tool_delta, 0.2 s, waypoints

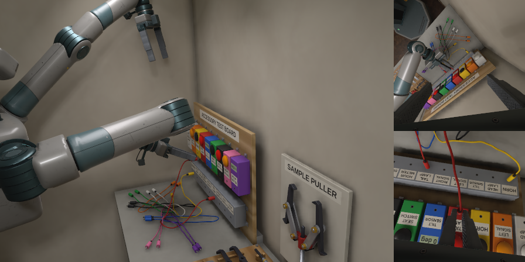R -51 492 1292, 83 47 29, -32 0 95, 13. L -162 86 1395, 22 97 -6, 28 0 96, 128. Base. Camera 1572, -2 28 96, 100 6 0

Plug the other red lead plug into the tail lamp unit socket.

R495500508500497500487 L501500500 B500500500
